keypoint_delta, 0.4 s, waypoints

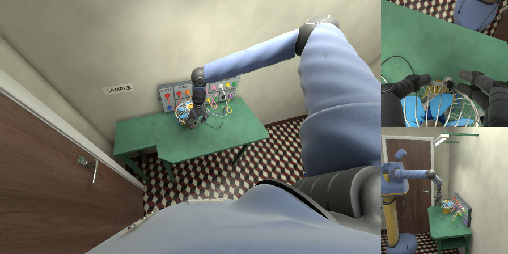R 45 702 557, 0 100 0, -87 0 -49, 56, tips 0 -40 165, 15 38 166, -15 38 166. Base. Head -12 53. Camera 855, 0 80 60, 100 0 0

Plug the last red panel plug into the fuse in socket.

R495501510497500498505500503t500501500i500501500m500499500 B500500500 E502499
